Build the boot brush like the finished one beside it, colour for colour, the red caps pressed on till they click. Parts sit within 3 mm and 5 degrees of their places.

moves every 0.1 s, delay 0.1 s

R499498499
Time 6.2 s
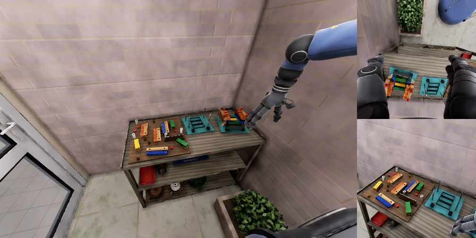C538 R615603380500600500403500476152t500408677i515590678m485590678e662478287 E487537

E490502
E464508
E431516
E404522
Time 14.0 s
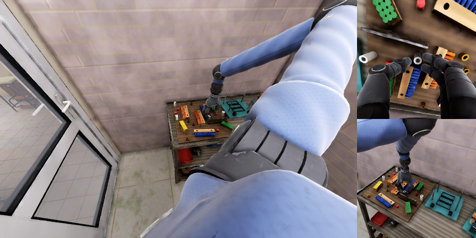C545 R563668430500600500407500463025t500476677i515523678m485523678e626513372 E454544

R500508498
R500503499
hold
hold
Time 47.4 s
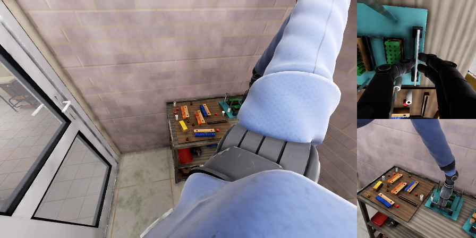C545 R638667447501600495518495402000t500488676i515511678m485511678e606495378 E454544

hold
R499498499t500511495i500491496m500491496
Rt500504499i500497499m500497499
Rt500499500i500501500m500501500
R500496498t500498500i500502500m500502500
R500490498t500497500i500503500m500503500
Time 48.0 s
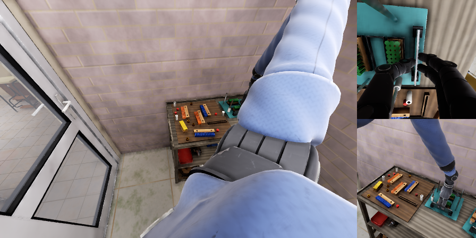C545 R638666447501600495518495402003t500487677i515512678m485512678e606495378 E454544

R498483498t500496500i500504500m500504500
R488474495t500494500i500506500m500506500
R475468491e487477494
R460469487501499500500e483473493
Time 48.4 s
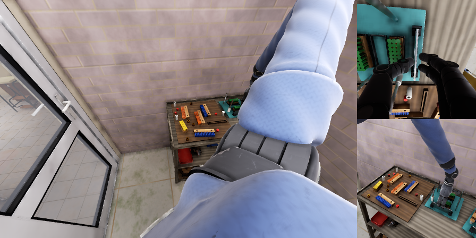C545 R636661446501600495518495402011t500483677i515516678m485516678e604489376 E454544

R449476483501498500500e483475493
R443486481501498501500e485482496
R440494481501497501500
R441501481
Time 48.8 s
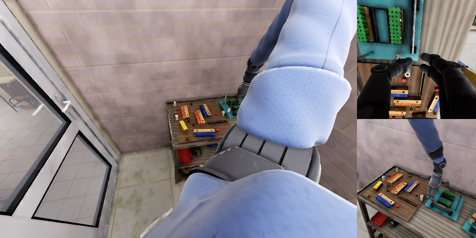C545 R616651441501600498520497402017t500479676i515519678m485519678e596475372 E454544

R441504480500497501500
R441505480501497501500
R439504480501497501500e486500507
R439504480501497501500e484501510
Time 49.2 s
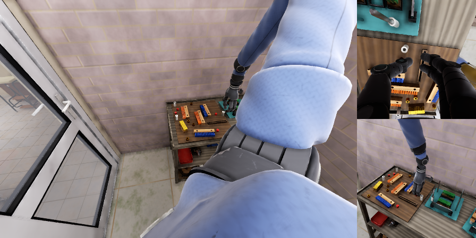C545 R590653432501600499525499403017t500479676i515519678m485519678e591471371 E454544

R439504480501496501500
R440504480501496501500
R441505480500497501500e484507513
R440505480500497501500e479508515
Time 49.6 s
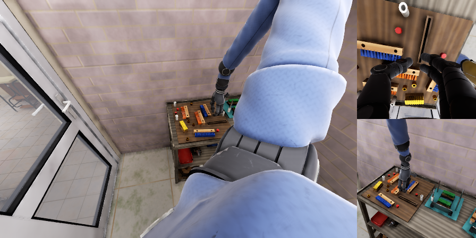C545 R565655424500600501530500404017t500479676i515519678m485519678e584470374 E454544

R440504481500497500500e477509516
R440504481500497500500e485514516
R440504481500497501500e497521517
R442504481500498501500
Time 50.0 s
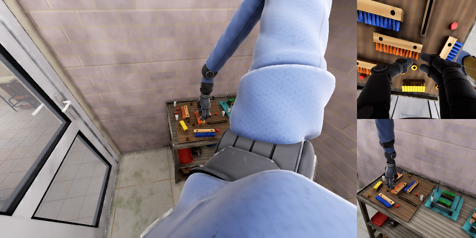C545 R536658415501600501534500406017t500479676i515519678m485519678e574474382 E454544

R445504482500498501500
R452504484e479515516
R461503487e496521514
R475502491500499501500e503519511
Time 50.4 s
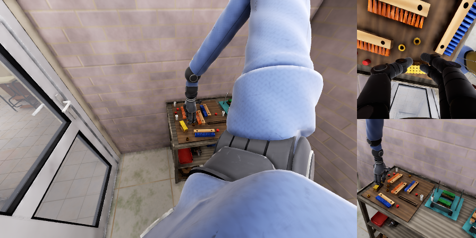C545 R516661409500600500536500407017t500479676i515519678m485519678e566478387 E454544

R487501494e500510507
R494499497e498506504
Re501504502
hold
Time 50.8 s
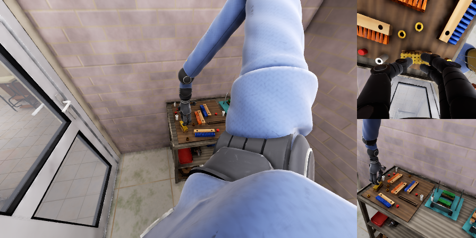C545 R508662406500600500537500407017t500479676i515519678m485519678e566482389 E454544

hold
R500500498t500492500i500508500m500508500
R499501498t500483500i500517500m500517500
R499501498t500476500i500522500m500523500
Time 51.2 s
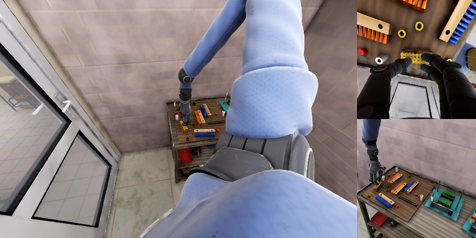C545 R508662406500600500537500407030t500473677i515525678m485525678e566483390 E454544

R499502498t500473500i500525500m500526500
R499503498t500472500i500529500m500528500
R499504498t500478500i500524500m500523500
R499505498
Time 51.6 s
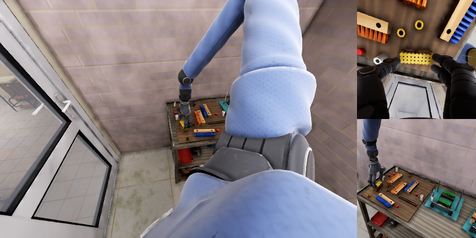C545 R508664406500600500537500407093t500441677i515557679m485557679e565484391 E454544

R500506498i500507499
R500506498
R500505498
R500504499
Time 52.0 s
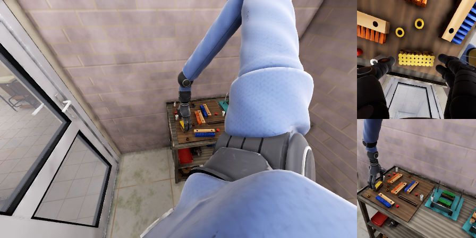C545 R508667406500600500537500407105t500435677i515563678m485563678e564487392 E454544

R500503499
R500503498
R500503498
R500503499
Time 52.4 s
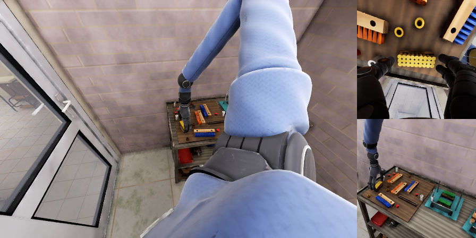C545 R508669406500600500537500407106t500435677i515564678m485563678e564488393 E454544

R500503499
R500502499
R500501498
hold
